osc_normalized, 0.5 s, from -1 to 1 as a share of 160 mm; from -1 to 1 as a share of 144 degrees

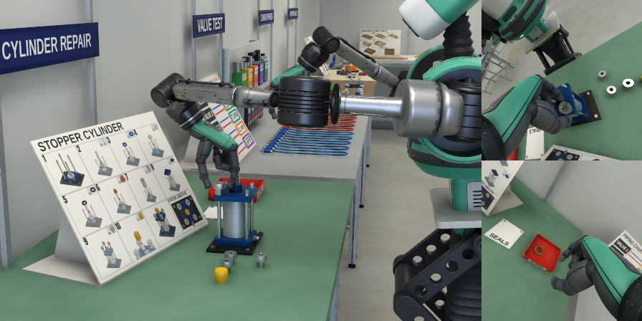R 444 -291 231, 0 0 -100, 100 -1 0, 22, tips 15 22 124, 15 73 126, 7 44 74, -10 40 66, -21 39 59. L 522 127 145, 1 0 -100, 98 21 1, 18, tips 16 -24 124, 15 -70 125, 7 -44 66, -10 -42 57, -22 -40 52. Base. Camera 178 1563 525, 20 -96 -22, -98 -20 0

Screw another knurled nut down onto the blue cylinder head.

[0.000, 0.000, 0.000, 0.000, 0.000, 0.000, 0.55, 0.000, 0.000, 0.000, 0.000, 0.000, 0.000, 0.000, 0.000, 0.000, 0.000, 0.000, 0.000, 0.000, 0.000, 0.000, -0.013, 0.038, 0.197, 0.000, 0.001, 0.035, 0.61, 0.000, 0.000, 0.000, 0.000, 0.000, 0.000, -0.006, 0.002, 0.025, 0.001, 0.015, 0.024, 0.005, 0.007, 0.029, 0.000, 0.000, 0.000]
